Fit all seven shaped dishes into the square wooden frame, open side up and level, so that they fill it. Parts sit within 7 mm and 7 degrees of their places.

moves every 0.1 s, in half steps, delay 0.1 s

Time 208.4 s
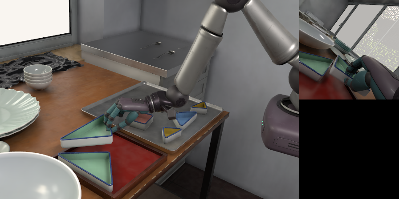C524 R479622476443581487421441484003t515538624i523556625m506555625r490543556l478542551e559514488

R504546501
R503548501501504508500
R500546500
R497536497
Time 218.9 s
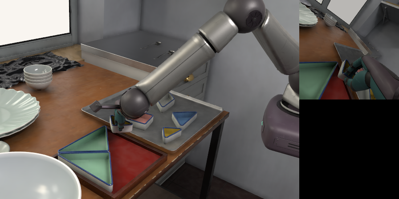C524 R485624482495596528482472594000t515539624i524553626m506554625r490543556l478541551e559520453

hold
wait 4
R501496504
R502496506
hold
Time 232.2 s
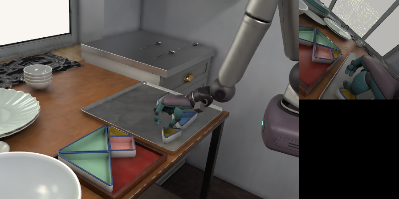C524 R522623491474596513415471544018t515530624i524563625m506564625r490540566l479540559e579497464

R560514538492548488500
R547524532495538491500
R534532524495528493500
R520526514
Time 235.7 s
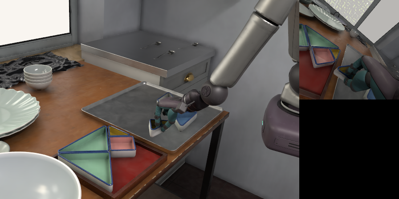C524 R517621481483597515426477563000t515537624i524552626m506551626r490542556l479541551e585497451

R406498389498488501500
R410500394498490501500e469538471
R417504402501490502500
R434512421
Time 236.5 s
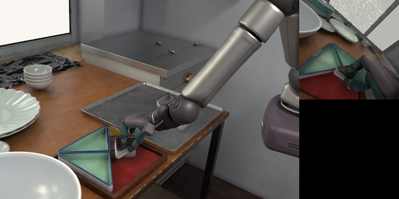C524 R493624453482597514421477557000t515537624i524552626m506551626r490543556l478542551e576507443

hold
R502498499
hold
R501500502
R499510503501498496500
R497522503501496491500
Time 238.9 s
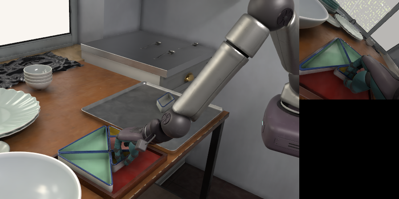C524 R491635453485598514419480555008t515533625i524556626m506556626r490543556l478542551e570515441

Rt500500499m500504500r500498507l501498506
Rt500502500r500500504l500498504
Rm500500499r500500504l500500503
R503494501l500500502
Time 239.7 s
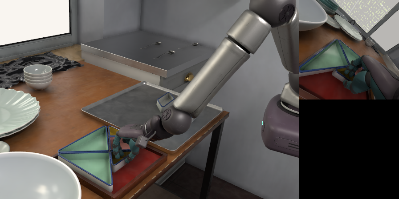C524 R491631453485598514419480555015t515532625i524562626m506562625r490541565l478539559e571513442

R543444604501498504500
R551464628502498506500t500498500i500502500m500502500
R559484645502498506500
R563494650t500499500
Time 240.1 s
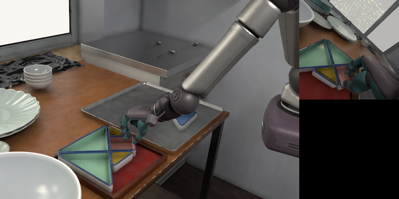C524 R496623468483597514419478554017t515531625i524562626m506563625r490540566l478539559e577505447

R565498651501498504500
R565500651501498504500
R565500651502496506500
R564500647
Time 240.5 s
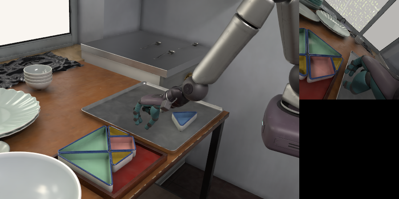C524 R505623491481597515419475553018t515530625i524563626m506564625r490540566l478539559e577501456

R564500647502496506500
R564498647
R562498648502496506500
R563498650502496506500
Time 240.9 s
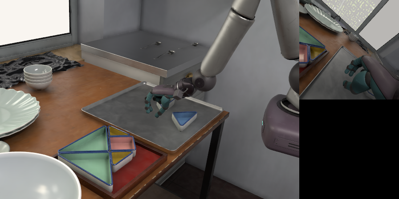C524 R514623514478596516419473551018t515530625i524564626m506564625r490540566l478539559e575498474

R563500650502496506500
R563500650502496506500
R563500650
R563500650500496506500
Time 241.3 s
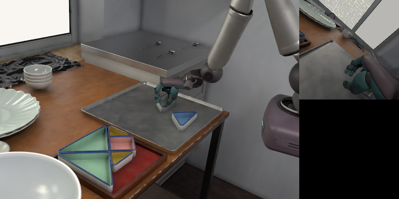C524 R523623536475595517418470550018t515530625i524564626m506564625r490540566l478540559e576498493

R563504645
R560512636502498506500
R548522608501498504500
R535528577
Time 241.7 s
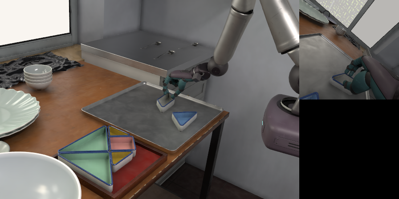C524 R532624558472595516419468548018t515530625i524564626m506564625r490540566l478539559e581500510

R520524544
hold
hold
hold
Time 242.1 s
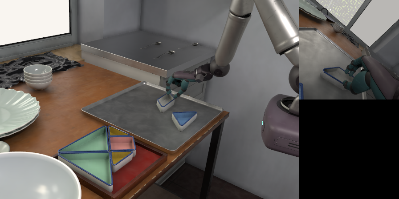C524 R535627565471594516419467548018t515530625i524564626m506564625r490540566l478540559e581505519

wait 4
R501500497
hold
hold
hold
R501518497
R501536497t500506500i500494500m500496500
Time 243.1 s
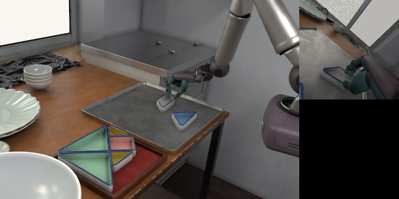C524 R535628565471594516419467548018t515530625i524564626m506564625r490540566l478540559e580505519

R501550497
R499552498t500506500i500494500m500495500
R502538499t500506500i500493500m500495500
Rt500505500i500494500m500495500
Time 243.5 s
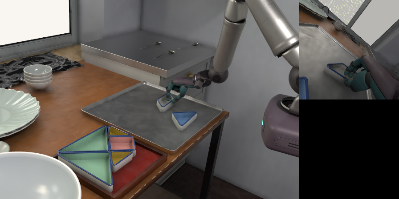C524 R535635565472594516419467548007t515537625i524557626m506559625r490540566l478540559e577510522

Rt500506499i499494499m500495500
Rt500500499i499498499m500495500
Rt501506498i498495498m500499499
Rt501512496i498492497m500497497r500500498l501500498
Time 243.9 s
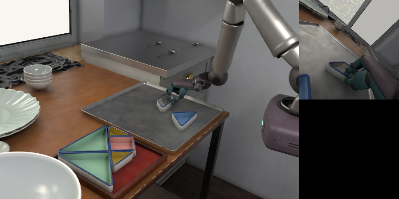C524 R535636565471594516419467548002t515538625i524555626m506555626r490540566l478540559e575512523

Rt502517494i498490496m500495496r500500497
Rm500494497r500500497l501501497
R502496499501500502500t502515495r500500497
R502478499503500503500m499493497r500500497l500500498
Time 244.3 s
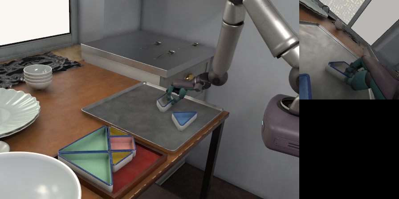C524 R535636565472594516419467548000t515541624i525554626m507556625r490540563l479540557e575512523

R501456497504500505500i497490497r500500497l500500498
R497426486504500505500
R493410467i497491497r500500497l500501498e539430436
R484418431
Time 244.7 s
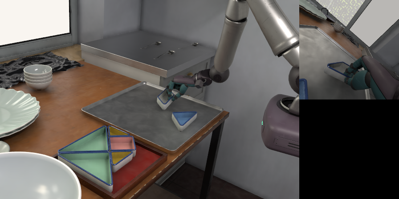C524 R534630564470594518419465547000t514540624i524553626m506556625r490540560l479540554e577509521

R475438397501502502500
R468466371r500501498l500501498
R463482358
R464494354500502500500
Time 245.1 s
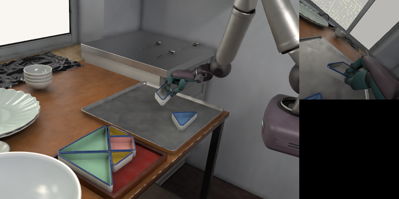C524 R530621550469593518420464548000t514540625i524553626m506556625r490541557l478542552e581499508

R463496352500504500500r499502499l500500499
R463498352
R463498352
R465498351500502500500
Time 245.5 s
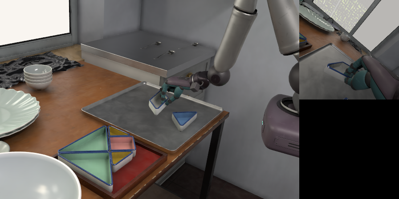C524 R524620528469593519421464549000t514540625i524553626m506556625r490542556l478542551e578497494

R465500351500502500500
R465498351500504500500
R464498354
R466498353500504500500
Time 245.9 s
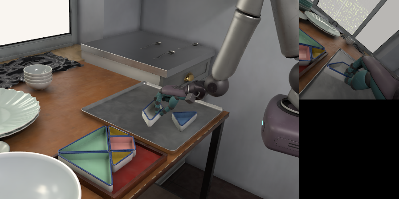C524 R518620505470593520421464550000t514540625i524553626m506556625r490542556l478542551e576497479

R466498353
R465500351
R463498352500504500500
R463500352
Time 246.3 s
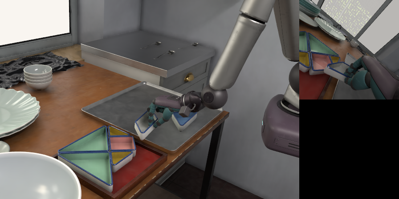C524 R512620483470593520422464551000t514540625i524553626m506556625r490542556l478542551e577498466

R466498353
R466498353498502501500
R466498355498502501500t504515495i498492497m500492496r500501500
R466502359498504501500
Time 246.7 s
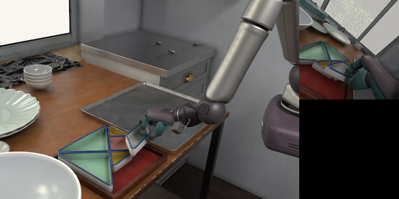C524 R506621461470593521423464552000t514540625i524553626m506556625r490542556l478542551e576501456

R469506369
R476512394
R484516423
R491514456
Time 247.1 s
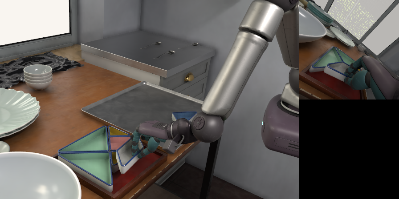C524 R501622442471593521424464554000t514540625i524553626m507556625r490543556l478542551e574507448

hold
R500502494
hold
hold
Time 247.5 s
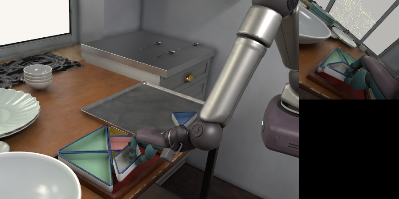C524 R500624438471593521424464554000t514540625i524553626m507556625r490543556l478542551e572510445

Ri499492497m499491495
hold
hold
hold
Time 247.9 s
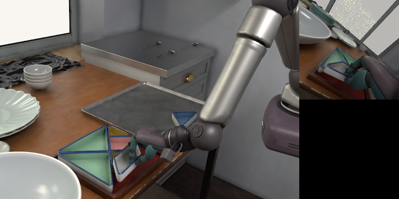C524 R500624437471593521424464554000t515540625i525553626m507556625r490543556l478542551e572510445

R503496503
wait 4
R503502501498506501500
R503506501496512499500
R503514501494516500500
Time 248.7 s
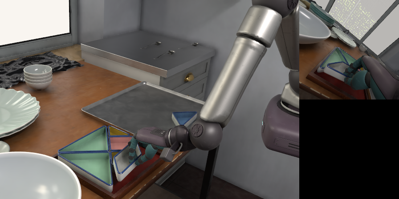C524 R500624438471593520424464555000t515540625i525553626m507556625r490543556l478542551e572510445

R501520502494516500500
R501528502
R500532500
R498528501498504501500
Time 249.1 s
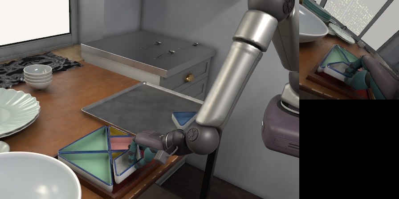C524 R500627438473594520429466561000t515540625i525553626m507556625r490543556l478542551e570512445

R496522501
R496518501
R499518503
R503518501e495516485
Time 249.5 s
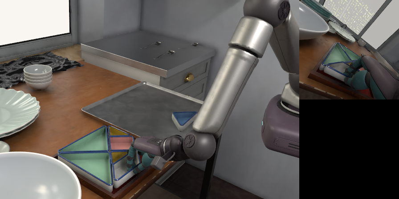C524 R499631438473594520429467562000t515540625i525553626m507556625r490543556l478542551e568515443

R504518499
hold
hold
hold
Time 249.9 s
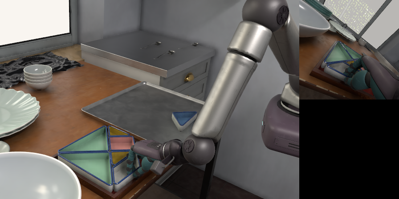C524 R499634438473594520429467562000t515540625i525553626m507556625r490543556l478542551e567518442

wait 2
R503496501t502508498i499497499m499495498
R503492501t501500500i500499500m500499500
Rt500498500i500502500m500502500
Rt500496500i500505500m500504500
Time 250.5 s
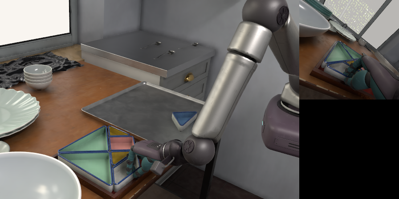C524 R499634438473594520429467562001t515539625i526554626m507556626r490543556l478542551e567518441

Rt500493499i501512500m500508499r500499502l500499501
Ri499508499m500506500r500500504l501497503
Ri498503499m500501500r500499504l500499504
Rt500499500r500497504l501499503
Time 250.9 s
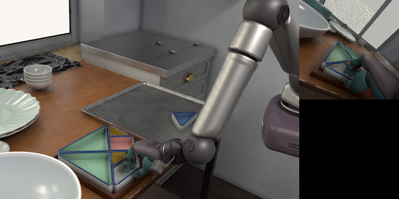C524 R499633438473594520429466562015t515533624i526563626m507563625r490542558l478540552e567517442

Ri499498500r500497504l500501504
Rr500499504l501499504
R503494501r500501503l501499504
R503474501r500500502
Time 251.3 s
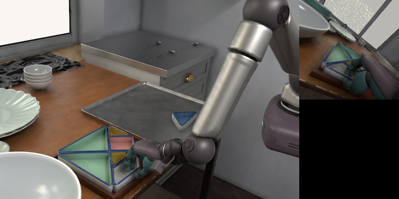C524 R499633438473594520429466562015t515532624i524562626m507561625r490540563l478540557e567517442

R505450509499496498500r500500502l500500501
R516436541495488493500
R530438581492476488500
R544454620488466483500
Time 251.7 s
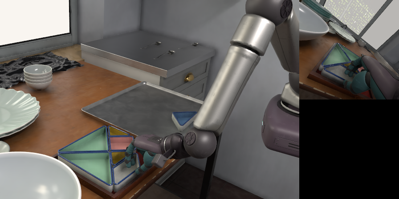C524 R500628439473595519428467561015t515532624i524561626m507561625r490540566l479539559e570513444

R553472640486460479500t500499500i500502500m500502500
R559488651487456475500
R562496652488456472500
R564498653489456470500t500499500
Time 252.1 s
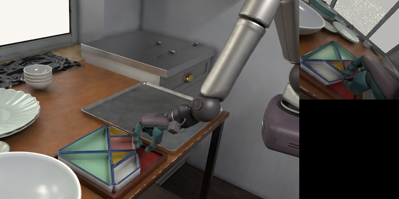C524 R506623457479598508415478548017t515531624i524563626m507563625r490540566l478539559e577500460

R563500652491456469500
R561500644495458472500
R558500636495460474500
R554500630498462475500
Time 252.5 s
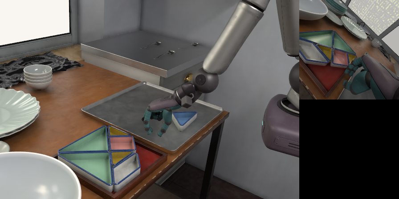C524 R515623479494600500404494528018t515530624i524563626m507563625r490540566l478539559e582493479

R551498628498462475500
R552498630500462475500
R553496638502460474500
R555498646502458474500
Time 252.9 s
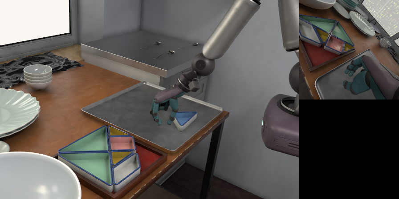C524 R523623498507600498401507508018t515530624i524563626m507563625r490540566l478539559e589492501

R555504646503458473500
R552512637504460475500
R542522608504468480500
R530526574504478486500
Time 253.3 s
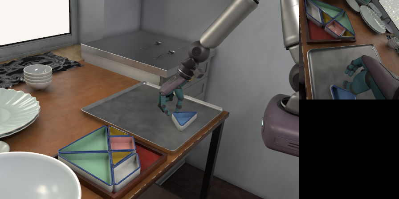C524 R532624519521598503403521487018t515530624i524563626m507563625r490540566l478539559e599496521

R519522542
hold
hold
hold
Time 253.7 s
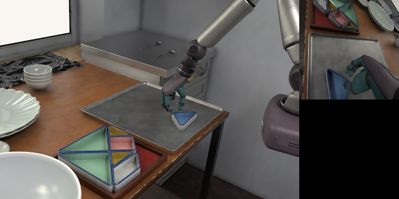C524 R535627529526596507406527478018t515530624i524563626m507563625r490540566l478539559e600500528

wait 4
R501500497
hold
hold
R501500497
hold
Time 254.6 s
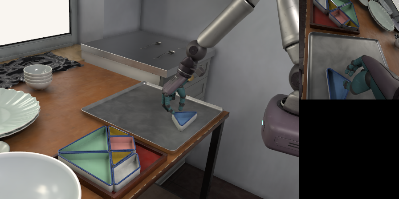C524 R535627529526596507406527478018t515530624i524563626m507563625r490540566l478539559e600500528

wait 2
R502518499500498500500
R502536499t500505500i500494500m500495500
R502550499
R502552499t500505500i500494500m500495500
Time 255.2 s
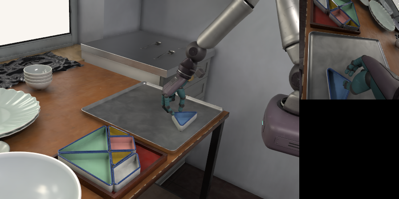C524 R535629529526596507407527477016t515531624i524562626m507562625r490540566l478539559e598501529

R502538499t500505500i500494500m500495500
Rt500505500i500494500m500495500
R502508499500500500500t500505500i500494500m500494500
Rt500502499i500497499m500499499
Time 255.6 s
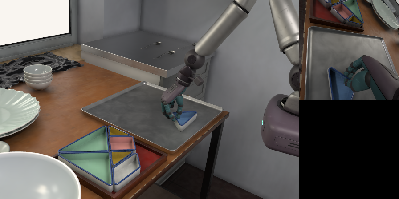C524 R535636529527596507407527477003t515537625i524555626m507555626r490540566l478539559e595505532

Rt501508497i499496498m499498498r500500499
Rt502513495i498494497m499496497r500500497l501500497
Rt502518494i498495497m499495497
Rt502517494i499495497m500496498r500500497
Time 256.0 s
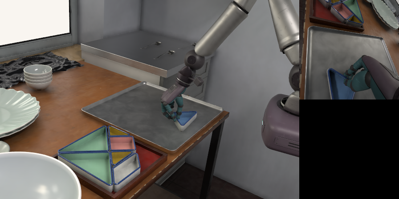C524 R535636529527596507407528477001t515536625i524551626m506553624r490540565l479539559e594505532

R502496499i499496497r500500497l501501497
R500478500502500493500t502516494
R499454498502500489500i498495497r500500497
R496422495504506486500i498493497m499495498r500500497l500500498
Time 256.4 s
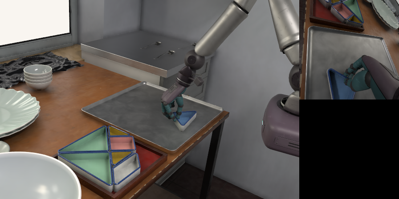C524 R536636529527596507407528477000t515538624i524553626m506553624r490540561l479540555e594505531

R493406487503516490500
R490416478500530494500t502514495r500501497l500500498
R487440469499542498500
R485468463499548498500
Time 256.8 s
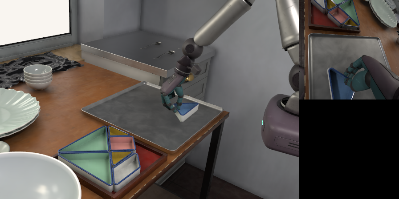C524 R535624527533594506407533483000t514538624i524553626m506554624r490540558l479540553e596497521

R486486460500552500500r499501499l500501499
R484494459500554500500
R484496459500556500500
R485496458500556500500r500502499l500501499
